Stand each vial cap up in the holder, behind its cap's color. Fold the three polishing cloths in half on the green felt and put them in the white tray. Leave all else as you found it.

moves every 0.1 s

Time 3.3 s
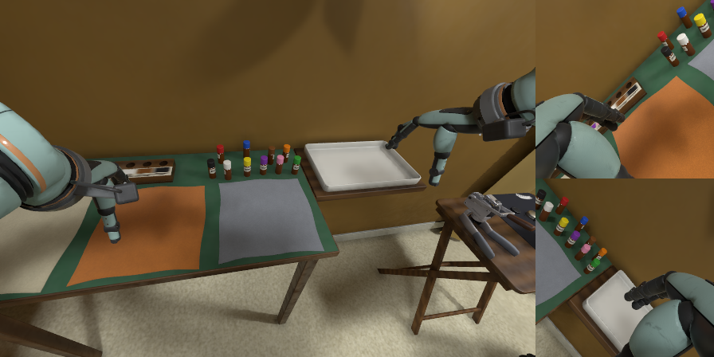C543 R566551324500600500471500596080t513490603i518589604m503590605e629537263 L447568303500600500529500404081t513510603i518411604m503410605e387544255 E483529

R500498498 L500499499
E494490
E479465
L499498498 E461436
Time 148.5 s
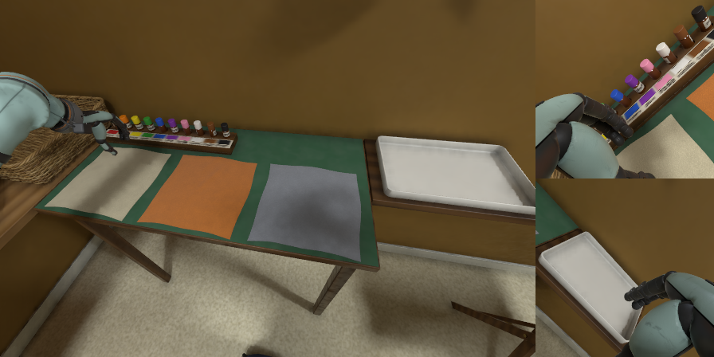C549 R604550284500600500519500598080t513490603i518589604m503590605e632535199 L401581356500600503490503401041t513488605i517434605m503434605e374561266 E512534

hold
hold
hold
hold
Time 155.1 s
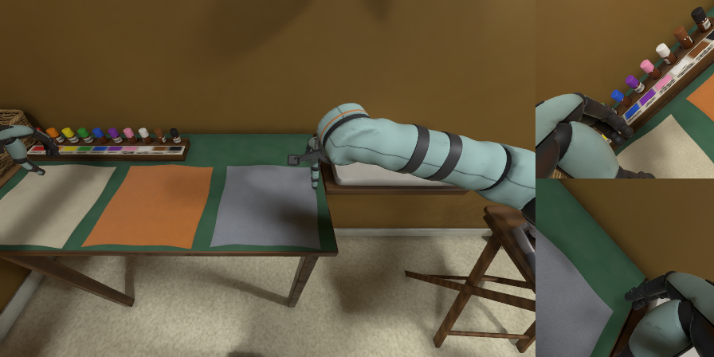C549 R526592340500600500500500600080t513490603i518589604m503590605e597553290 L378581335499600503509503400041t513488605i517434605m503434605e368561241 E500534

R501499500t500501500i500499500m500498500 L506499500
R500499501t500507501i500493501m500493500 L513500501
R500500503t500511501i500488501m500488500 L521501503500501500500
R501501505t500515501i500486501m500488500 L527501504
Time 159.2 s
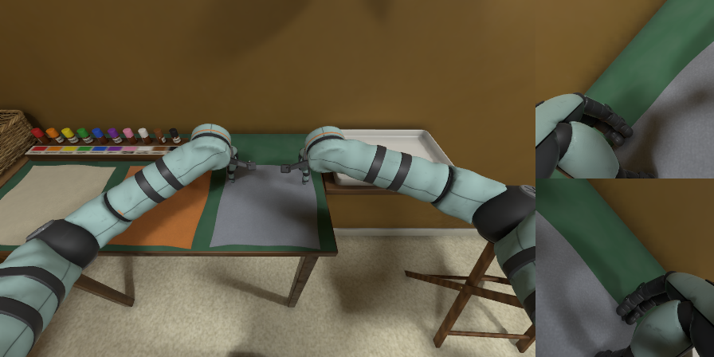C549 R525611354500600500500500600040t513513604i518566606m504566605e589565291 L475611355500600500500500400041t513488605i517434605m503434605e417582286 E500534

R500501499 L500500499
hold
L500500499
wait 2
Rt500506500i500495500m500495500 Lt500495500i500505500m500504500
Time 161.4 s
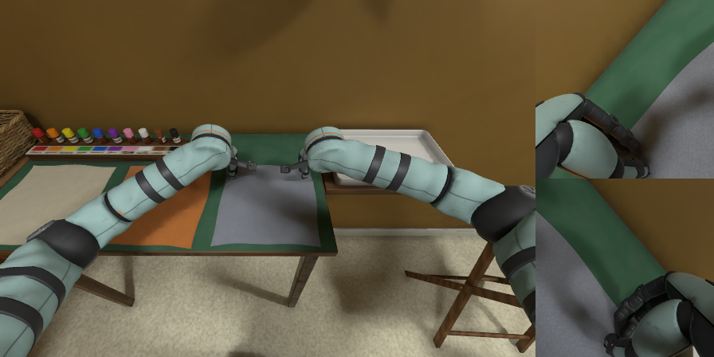C549 R524612354501600500500500600003t514534601i518554604m503546603e589565291 L475611355500600500500500400014t513475606i517455606m503441606e417582286 E500534

R500501499i499486496 Li500507498
Rt501509496i500491497m501494499 Lt501489497m500502499
R500499499t498484508i501506503m500505505 L500499499t502477492i499510495m500506498
Rt498488508i501503503m500502505 Lt504467486i498515492m500509497
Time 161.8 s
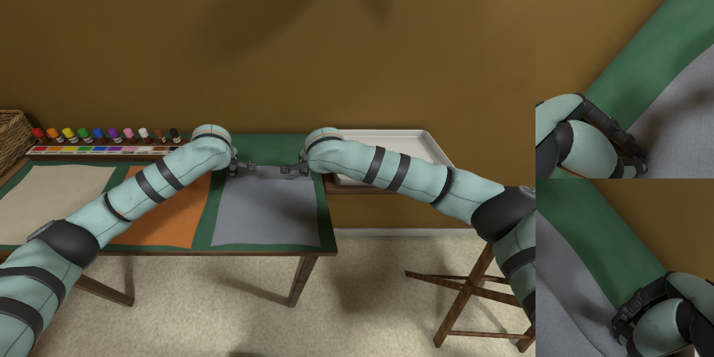C549 R525612354501600500500500600000t514542599i517549603m504539602e589565291 L475611355500600500500500400003t513469604i517461604m503444604e417582286 E500534

Rt498491506i501502502m499501503 Lt504471485i498516491m500509497
Rt499500502i500500502m500498502
Rt499502501i500498501m500498501 Lt506483490
R500501499t499503501i500497501 Lt506486492
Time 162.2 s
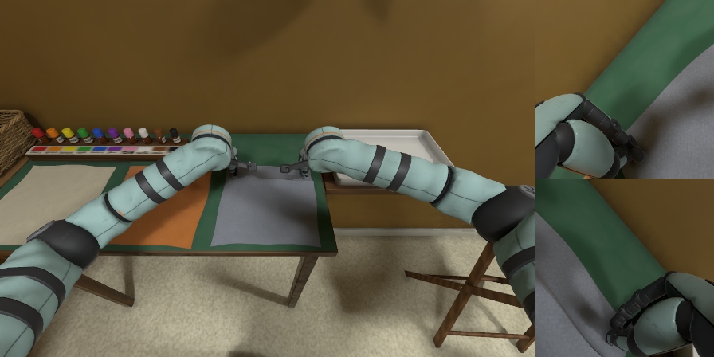C549 R525611354501600500500500600000t513535605i517548605m504539605e589565291 L475612355500600500500500400000t510455599i517466602m503450602e417582286 E500534

R500502500t500505500i500496500 L500498500
R500502502t500506499i500495500m500499500 L500497500t503508506i501492504m500500503
R500502504t500504499i500494500 L500496499t502508506i501492503
R500503505t500503499i500494499 L500496500i501493502m500501502
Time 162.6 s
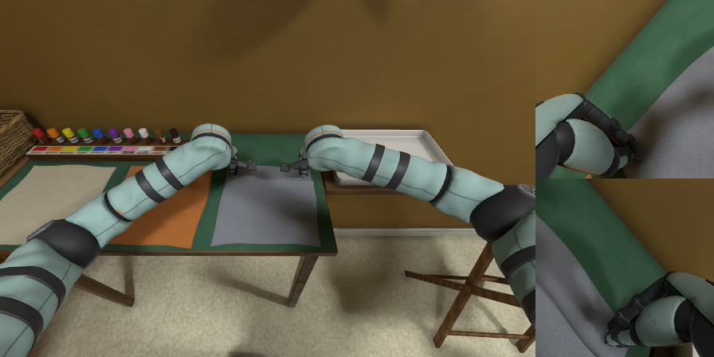C549 R524611355500600500500500600000t513534606i518544606m504538605e588565292 L475611355500600500500500400000t509459603i518461604m503449605e417582287 E500534

R500503506i500494498 L500496500m501504500
R501503505t501521494i499492497m500496498 L500496500i501497501m501505500
R501502504t504534486i498487493m501492495 L500495500m500505500
R501500503t505542480i498484491m501490494 L500495500t502504501m500506499
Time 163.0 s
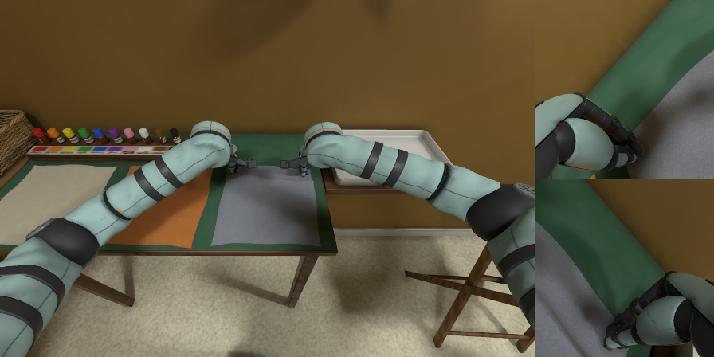C549 R524611357500600499500501600000t512534606i518539605m503536605e587565292 L475609355500600500500500400000t509460604i518460604m504452606e417581287 E500534

R501496501 L500494500t502501500i501498500m500503499
R500490500 L500492499t502499499i501499500m500502498
R500486498m501491494 L500491498
R500486496i497482490 L500491498
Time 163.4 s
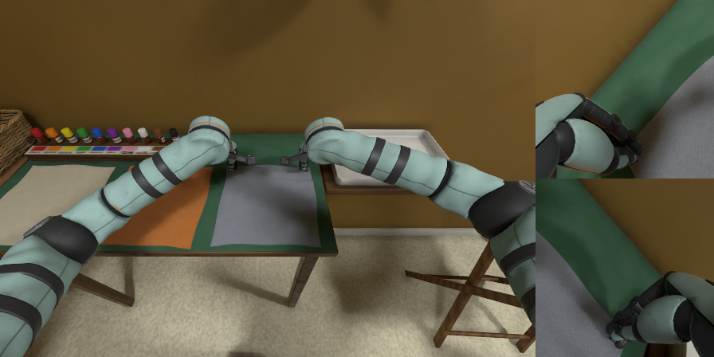C549 R524608357501600500500500600000t512540604i518540605m504537605e587563291 L475607355500600500500500400000t510460603i519460604m503453605e416580287 E500534

R500489496 L500493498
Rt501499500i500502500m500505500
Rt501497500
hold
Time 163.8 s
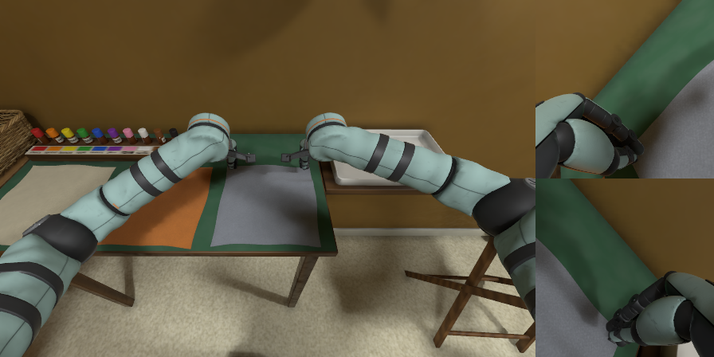C549 R524606356501600500500500600000t512538605i519544606m504540604e588562292 L475605355500600500500500400000t510460603i519460604m503453605e417579287 E500534

Rt502509496i498492497m500499499
R500498495t501505498i499497499m500503501 L500499496t501505502i501495502m500498501
R500498490t500485502i501515503m499516503 L500498491t501522504i501480504m500484502
R501498487t500464501i501533501m499532503 L499498487t499539502i501463502m500474501
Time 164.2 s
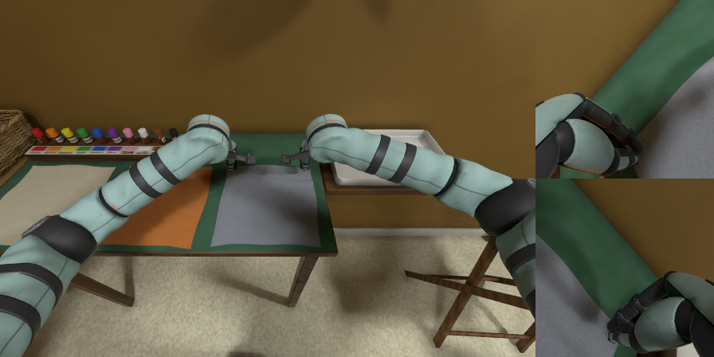C549 R525606354501600500500500600000t512537604i518546606m503544605e589562291 L475605353500600500500500400001t510465605i520454606m503449606e416580286 E500534

R500498484t500460500i500532500m500538500 L499498485t502534501i501465500m501473500
R500498483i499521498 L499498484t501526498i499476498
R501498483i499512498 L499498484i498489498m500488498
R501498483 L500498485t501507499i498497499
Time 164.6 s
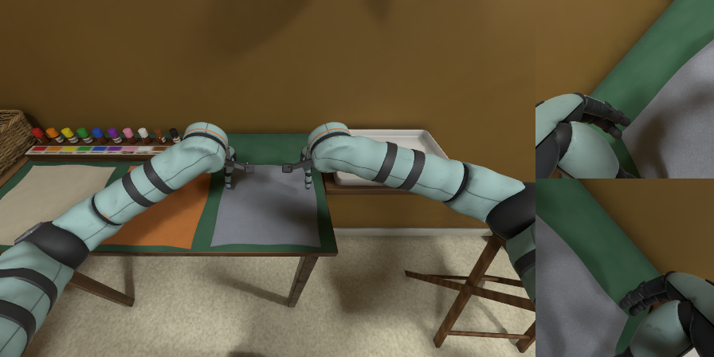C549 R525606348500600500500500600068t512499605i518578606m503580605e592562290 L475605347500600500500500400068t511501605i520419606m504422606e413581284 E500534

R501497483 L500498485
R501497483500500500500 L499498484t501501500i499500500
R500497483 L499498484i499500500
R500497483 L499498484
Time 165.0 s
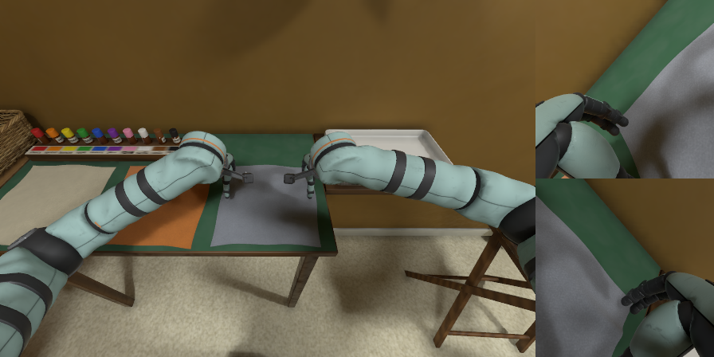C549 R525605340500600500500500600072t512497604i518581606m503582605e595562288 L474605340500600500500500400073t512503605i518418606m503418605e411583283 E500534

R500498483 L499499484
R501500484 L500500485
R501502484 L500502486
R500505486 L499506488
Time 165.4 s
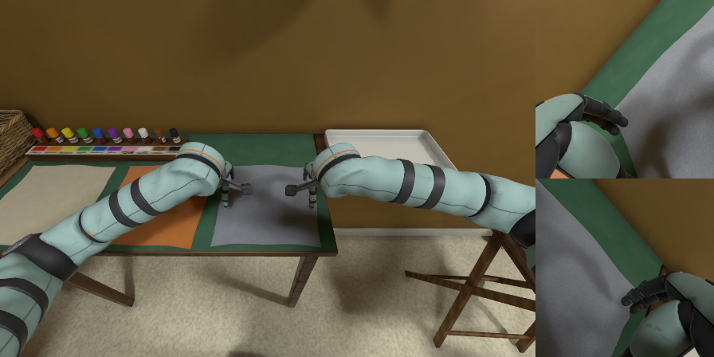C549 R526606334500600500500500600072t512497604i518581606m503582605e597563287 L474605334500600500500500400073t512503605i518418606m503418605e409584281 E500534

R500509489 L499510490
R500509493 L500509494
R500506497 L500506497
R500503499 L500502499
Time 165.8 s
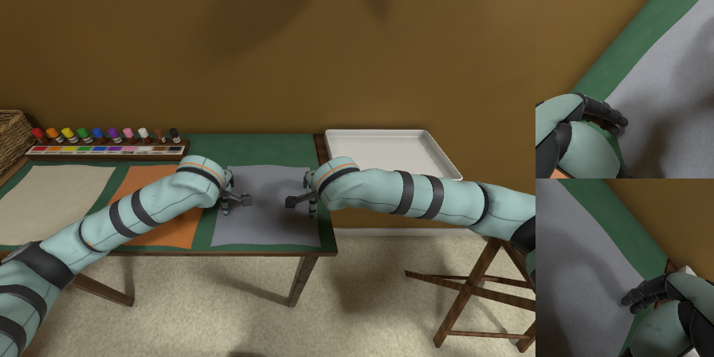C549 R526609331500600500500500600072t512496604i518581606m503582605e598565286 L474610331500600500500500400073t512503605i518418606m503418605e408587279 E500534

hold
hold
hold
R500500499501500501500 L500500499
R499503500502500501500 L501503499501500500500
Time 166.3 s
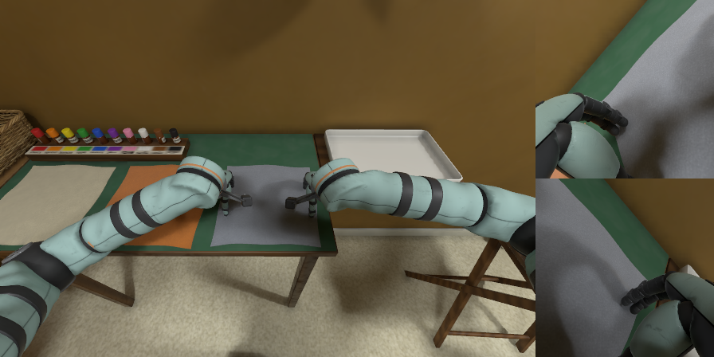C549 R526610331500600500500500600072t512496604i518581606m503582605e598566286 L474610332500600500500500400073t512503605i518418606m503418605e408587278 E500534

R499504500 L501503499502500501500
R500504500 L500501500
R500503500 L500500500
L500501500
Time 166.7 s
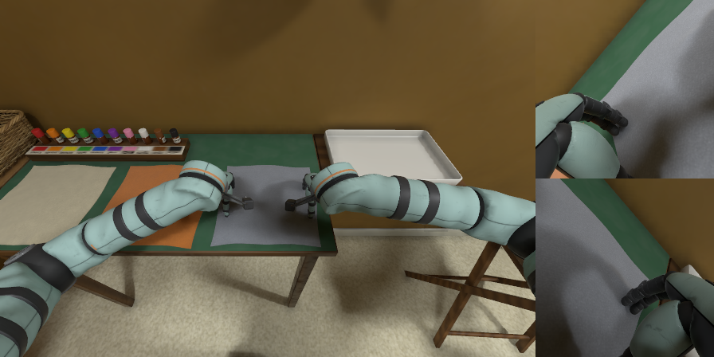C549 R525612332500600502500498600073t512496604i518581606m503581605e598567286 L474612332499600502500502400073t512504605i518418606m503418605e408588278 E500534

Rt501502500 L500502500
R500502500
L500502499m500501500
Rt501502501m500501501 Lt501495501i500503500m500502500
Rt501503501 Lt501490501i500506501m500504500
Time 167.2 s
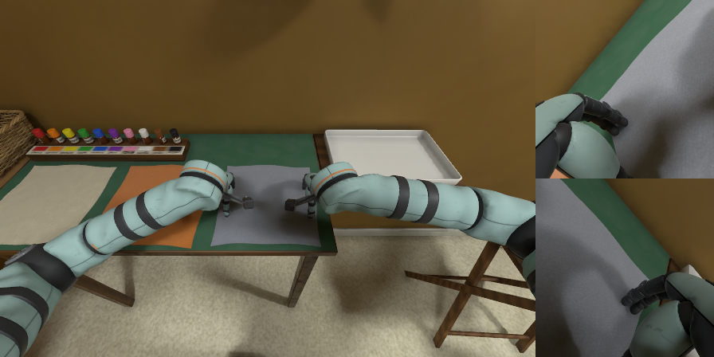C549 R525612332500600502500498600073t512495604i518581606m503581605e598567286 L474612332499600501500501400073t512504605i518419606m503418605e409588279 E500534

hold
Rt501503501 Lt501491501
Lt501494501i500501500
Rt501503501i500501500m500500501 Lt501497500i500499499
Rt501506500i500496500m500495500 Lt501491501i500503500m500503500
Rt500505500i500496500 Lt501483501i499509500m500506500
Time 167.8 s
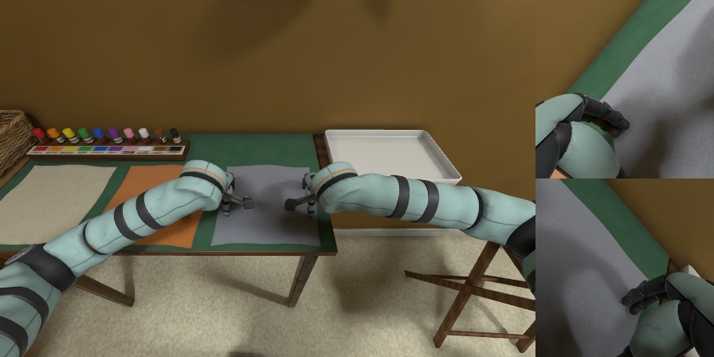C549 R525612332500600502500498600072t512496604i518581606m503581605e598567286 L474612332499600501500501400067t512502605i518423606m503421605e408588279 E500534

R500501499 L500502500t501477500i499512500m500508500
Rt500501500i500497499m500495500
Ri500497499m500495500 Lt502478499i500509500m500506500
Ri500496500m500495500 L499502501t502478498i500508499m500507500
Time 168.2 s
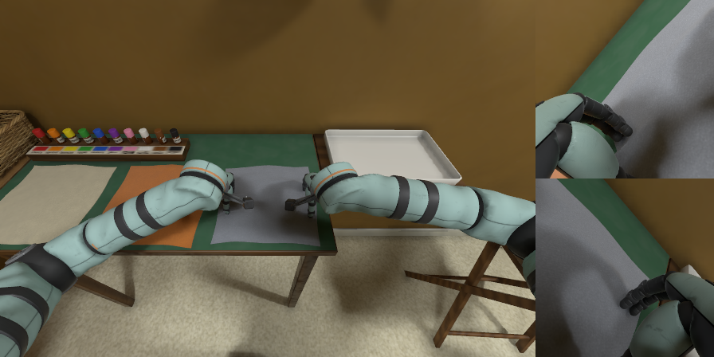C549 R525612332500600502500498600068t512496604i518575605m503579605e598567286 L474612332499600501500501400052t512495605i517433606m503428605e409588279 E500534

R499502500i500494500m500495500 Lt502478497i500508498m500507499
Ri500494500m500495500 Lt502478496i500509498m500508499
Ri500495500m500495500 Lt502478495i500509498m500509499
Ri500495500m500494500 Lt502480495i500509498m500509499
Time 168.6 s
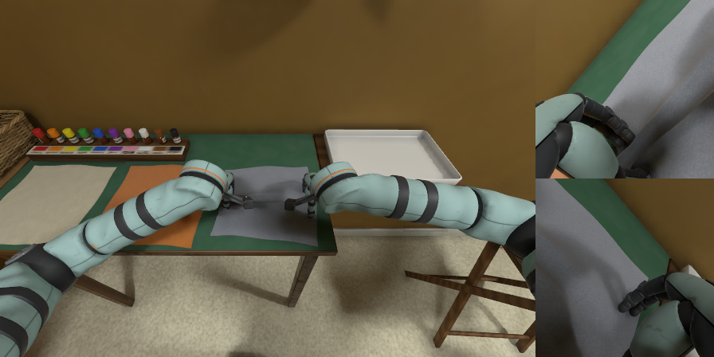C549 R525612332500600502500498600066t512495604i518570605m503578605e598567286 L474612332499600501500501400025t513478603i517444604m503437604e408588279 E500534

Ri500495501 Lt502485496i500508498m500509499
R500501498i500495500 Lt501492498i500507499m500509499
Ri500495500m500495501 L500501497t500495499i500505499m500508499
Rm500495501 L500502498t500495499i500505499m501507499
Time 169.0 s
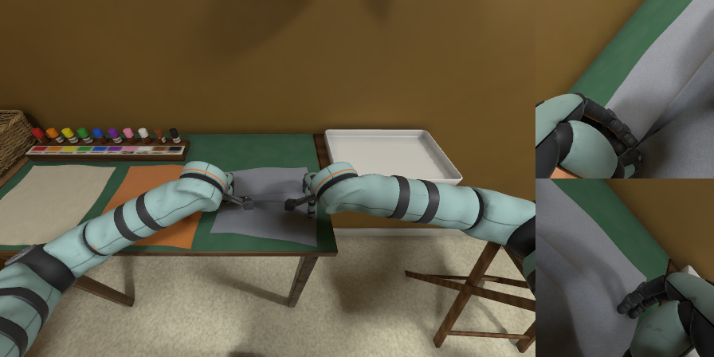C549 R525612332500600502500498600064t512495604i518568606m503575605e598567285 L474612332499600502500502400004t514465600i517451603m503445603e408588278 E500534

Ri500495500m500495500 Lt500494499i500506499m501506500
Ri500495500 Lm500505500
R500502499i500495500m501500500 Lt500493498i500508498m500505499
Ri500494500 L500503498t500492497i500509497m500506499
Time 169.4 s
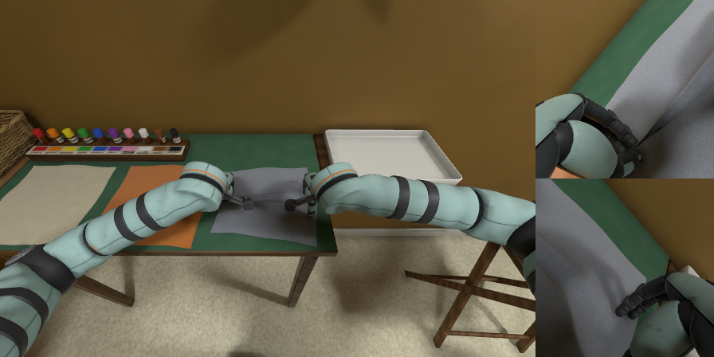C549 R525612332500600502500498600061t512495604i518564606m503574605e598567286 L474612333499600502500502400002t514464601i517451604m503449604e408588278 E500534

R500503498m500501500 Lm500506499
Rt501507501i500496499m500498500 Li499510497
Rt501516502i500491498m500495500 Lt500491497i499510497
Rt501524501i499486497m500492500
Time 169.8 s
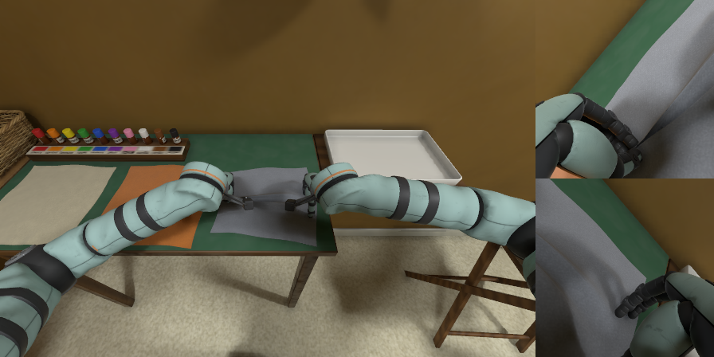C549 R525612332499600502500498600057t512497604i518559605m503574605e598567286 L474612333499600502500502400001t514464601i517451604m503451604e408588278 E500534

R500502499t501525500i499486496m500492499 L500502498t500490496m501505498
Rt501524500i500492498m500492499 Li500511496m501506498
Rt502522499i500495499m500494499 L500503499i500512496
R500502502t502522498i500496500m500495500 Lt500490496
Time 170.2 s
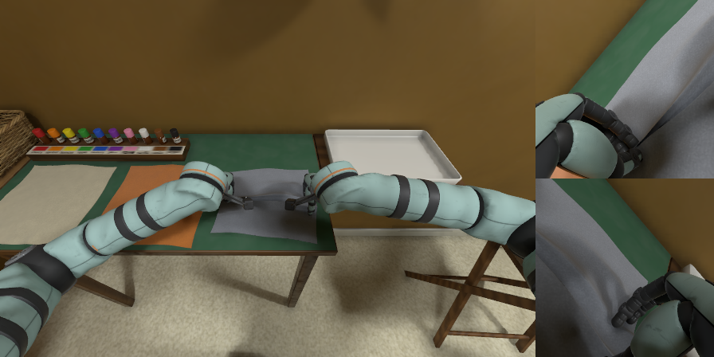C549 R525612332499600501500499600038t512506605i517548602m503565604e598567286 L474612333499600502500502400000t515464602i518451604m504452604e408588279 E500534

Rm500496500 Lt500489496
Rt502521497i500495499m500494500
Rt502521496i500492499m500492499 Li499512496m500505498
Rt502520496i500491499m500492499
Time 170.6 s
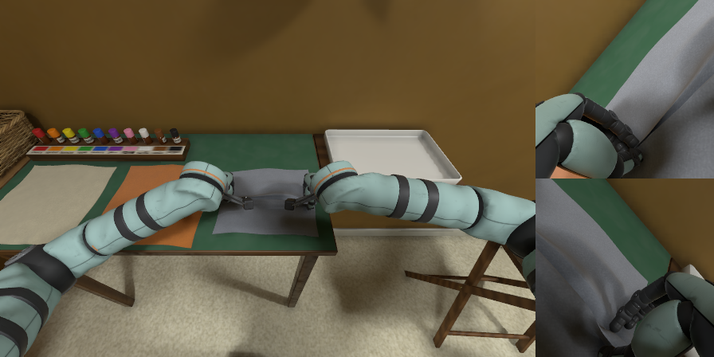C549 R525612332499600501500499600016t513521604i517541602m503558604e598567286 L474612333499600502500502400000t515464602i518451605m504452604e408588279 E500534

Rt502517496i499492499m500492499 Lt500488495
Rt501513496i499493498m500493499 Li499513495m500506498
R500501500t501512496i499492497m500494499
Rt502513496i500491497m500495499
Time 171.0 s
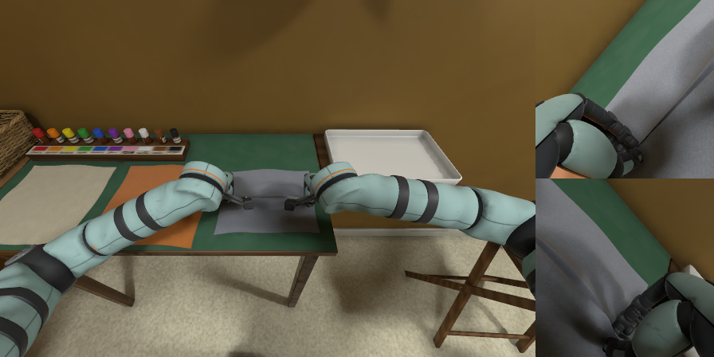C549 R525612332499600502500498600005t512526603i515538603m504550603e598567286 L474612333500600502500502400000t514464602i517451605m504453605e408588278 E500534

Rt502514496i500490497m500495500
hold
R501502499t502516495i500489495m500496500
Rt502517494i498488494m500496499
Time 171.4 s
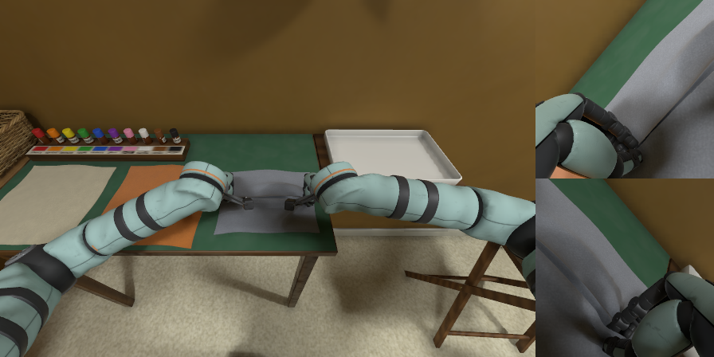C549 R525612332499600502500498600002t512527603i518537604m503546603e598567286 L474612333500600502500502400000t514464602i516451605m504453605e408588278 E500534

Rt502518494m500495499
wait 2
Rt503518494
R501501499 L500502499
R501499499 L500500499
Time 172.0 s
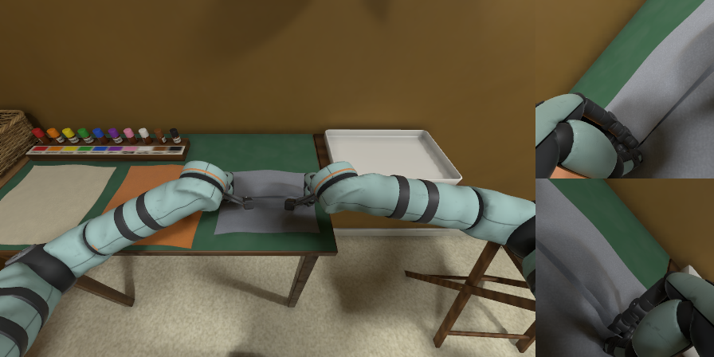C549 R525611332499600502500498600001t512527603i517537604m503544603e598567286 L474612333499600502500502400000t514464602i516451605m504453605e409588278 E500534

R501496499t503519494m501497499 L500496498
R500492499 L500492498
R500487498 L500487497
R500483496m500496498 L500482496499500500500
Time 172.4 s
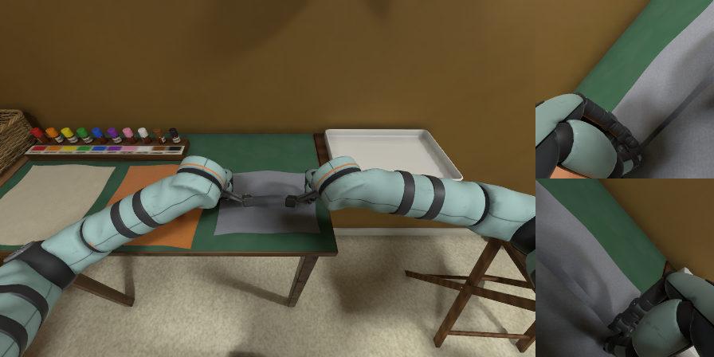C549 R525608331499600502500498600000t512528604i517538604m504544604e598565286 L474608331499600502500502400000t514464602i516451605m504455604e409587279 E500534

R500481495 L499480495
R500480495 L499479494t501487495
R500480493499500500500 L500479492
R500479492 L501480491i500513495
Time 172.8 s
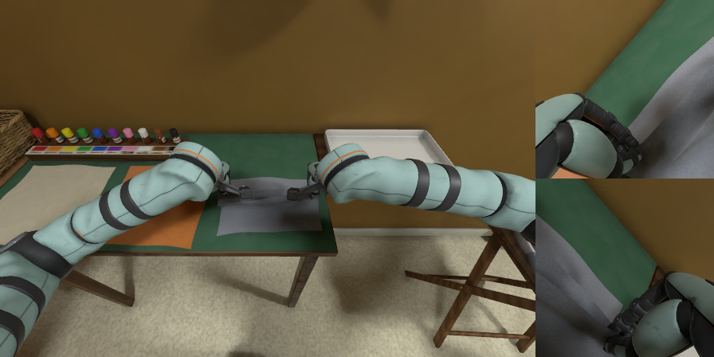C549 R525599329499600501500499600000t512528604i517538604m504543604e599560287 L474599329499600501500501400000t514464602i516451605m504455604e408583281 E500534

R500480490 L501481489499500499500m500505498
R500481488 L500481487t501487494i501514495
R499483487 L499482486
R500484487 L500484486
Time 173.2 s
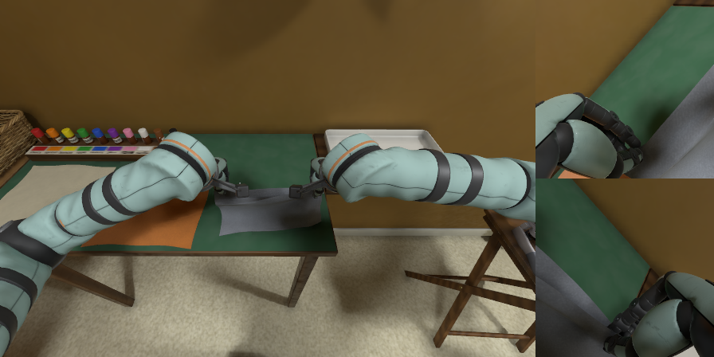C549 R525592324499600501500499600000t512528604i517538604m504543604e600554287 L474592324500600500500500400000t514464603i519452605m504455604e407577284 E500534

R500486488499500499500 L500487486499500501500
R500489489 L500489487t501486494i498513495m500505498
R500491491 L500491490499500500500
R500493493 L500493493
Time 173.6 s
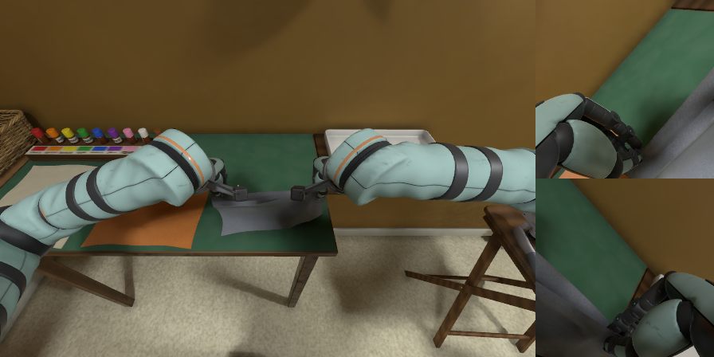C549 R526588320500600501500499600000t512528604i517538604m504543604e600550288 L474588319500600500500500400000t513464603i520453605m504456605e405571286 E500534

R500495495 L500495495i497513494m500505497
hold
hold
L500499499t502485494
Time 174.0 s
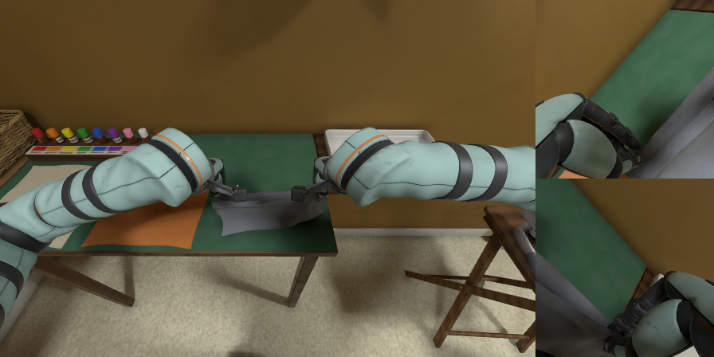C549 R526587319500600500500500600000t512528604i517539604m504543604e600549288 L474587318500600499500499400000t512464603i517453605m503456604e405570286 E500534

hold
hold
hold
hold
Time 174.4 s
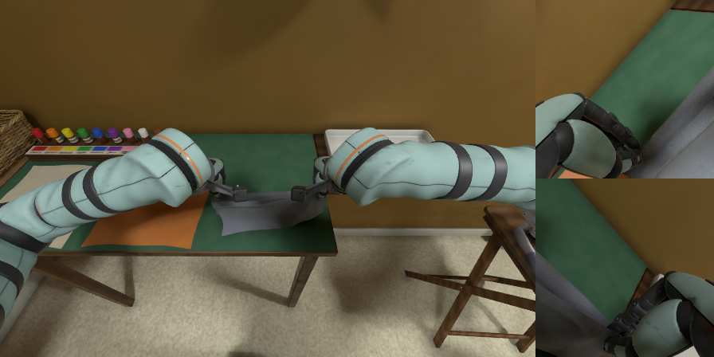C549 R526587319500600500500500600000t512528604i517539604m504543604e600549288 L474587318500600499500499400000t512463603i517452605m503455604e405570286 E500534

Lm500506497
R500498500 L500497500
R500495501 L500495501
R500492504 L500492503
R500490507 L500490506i500515494
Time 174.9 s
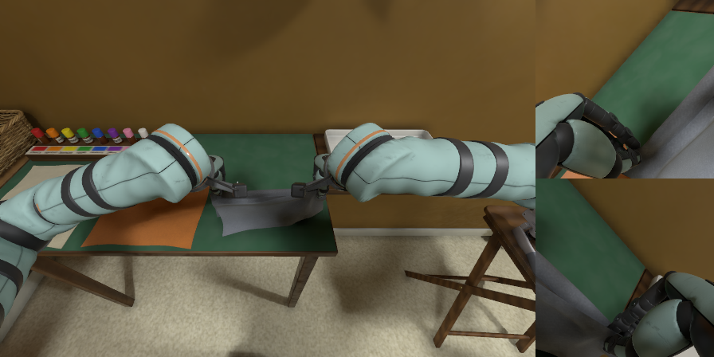C549 R526585320500600500500500600000t512528604i517539604m504543604e600548288 L474586319500600499500499400000t512463603i517452605m502456604e405569287 E500534

R500490510 L500490510
R500493514 L499491515e507506502
R500497518 L499495518i496512495
R501501520 L500500519
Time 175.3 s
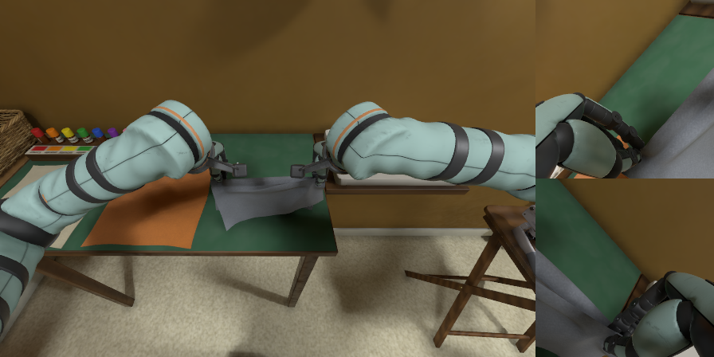C549 R525583327500600500500500600000t512528604i517538604m504543604e599548289 L474583326500600499500499400000t513462603i520456605m502456604e408569288 E500534

R501504520 L500503520t502486493
R500507518 L499506519i498513494
R500509517 L499508518
R500510517 L499510517
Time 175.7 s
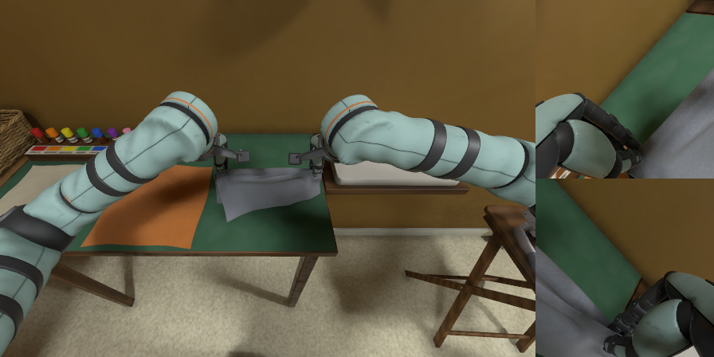C549 R526586335500600500500500600000t512528604i517538604m504543604e597551289 L474586335500600499500499400000t512463602i517454605m502456604e411573288 E500534

R500511517 L499511517
R500512516 L499512516
R500512515 L500512515
R501513514 L500514514
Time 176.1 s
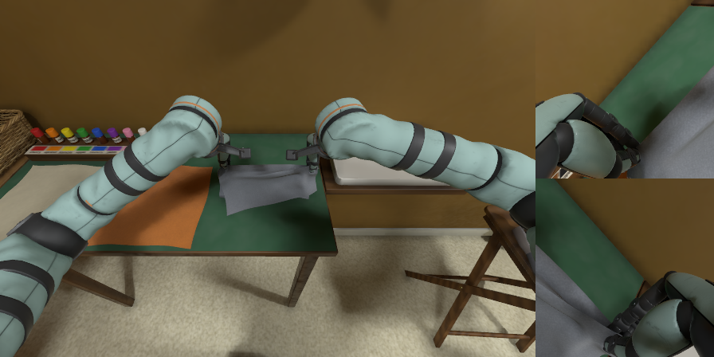C549 R525592343500600500500500600000t512528604i517538604m504543604e594556290 L474592343500600498500498400000t512462602i516453606m502456604e414577287 E500534

R501514514500500501500 L499514514
R500515513 L499514514
R500515512 L500515513
R500516512 L500516512502500500500m501505498
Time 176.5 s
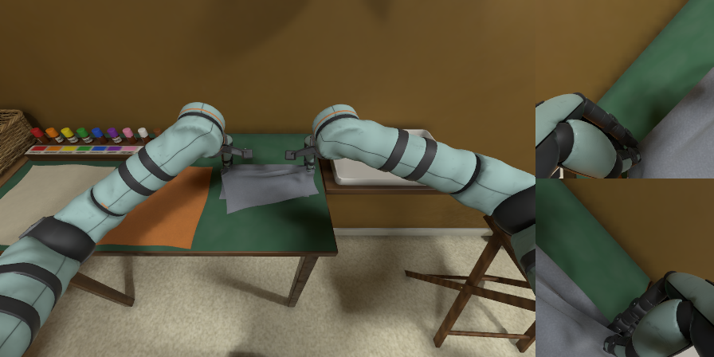C549 R525599349499600499500501600000t512528604i517538604m504543604e592560290 L474598349500600499500499400000t513462602i516453606m503457604e416580286 E500534

R501516511 L500516511
R500516510 L500515510
R500515509 L499514508
R501512507 L499512506
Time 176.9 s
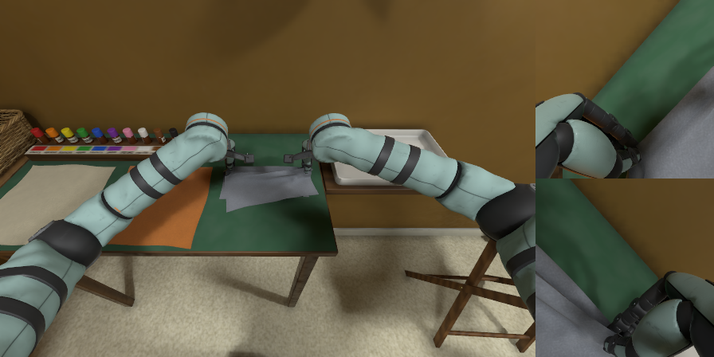C549 R525606354499600499500501600000t512528604i517538604m504543604e589564291 L474606354500600500500500400000t513462602i516453606m503457604e417582286 E500534

R501509504 L500510505
R501506503 L500507503
R500504501 L500503501
L500500500
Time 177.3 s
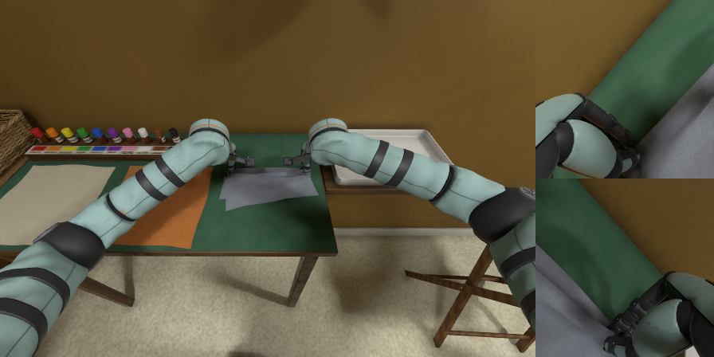C549 R525610356499600500500500600000t512528604i517538604m504543604e588566291 L474610356500600500500500400000t513462602i516453606m503457604e418583286 E500534

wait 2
Lt502486494
Rt502511496i500495497m500502500 Lt501494498i501507497m501498500
Rt501495500i501514502m500513502 Lt500512502i501491500m501485502
Rt501482501i500527502m500523502 Lt499527502i501481500m500475501
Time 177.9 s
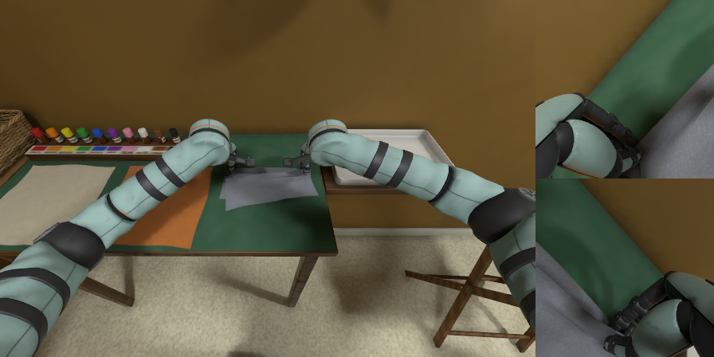C549 R525610356499600500500500600002t512529603i518541605m504547604e588566290 L474610356500600500500500400000t514463602i517451606m503453605e418583286 E500534

Rt501478501i500529500m500519501 Lt499530502i500481500
Rt500484501i499520500m500514500 Lt500521501i500484500m500486500
R500498499i500509499m500507500 Lt500509500
hold
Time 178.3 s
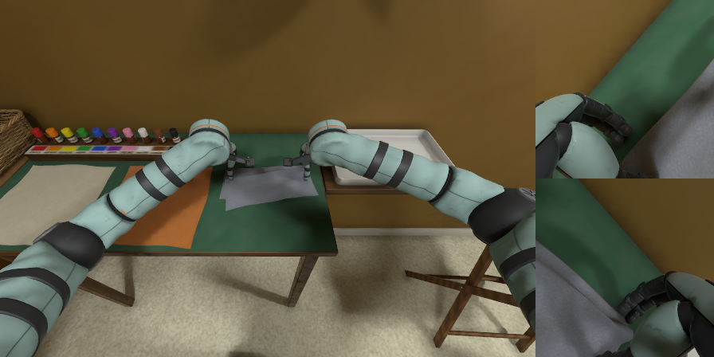C549 R526610356499600500500500600046t513509605i518569606m504568605e588566290 L474610356500600500500500400047t513491605i518431606m503431606e418583285 E500534

hold
hold
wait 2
R500495499 L500495499
R500490499 L500490499
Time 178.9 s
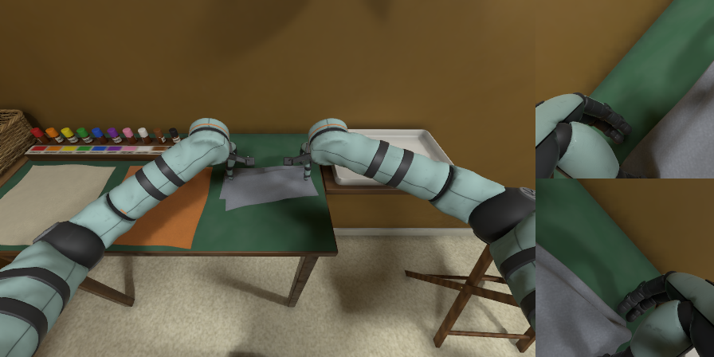C549 R526609356499600500500500600048t513508605i518569605m504569606e588566290 L474609356500600500500500400049t513492605i518430606m503431606e418583286 E500534

R499483499 L500483499
R499479498500500499500 L500479499
R500481498 L500482498
R500488499 L500488499500500499500
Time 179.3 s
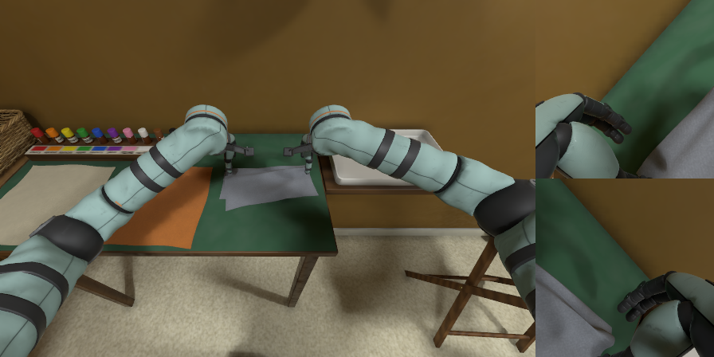C549 R525602356500600500500500600048t513508605i518569605m504569606e589563292 L474602356500600500500500400049t513492605i518430606m503431606e418580287 E500534

R500493499 L500493499
R500497499
hold
hold
L500501501t500503500i500497500m500497500
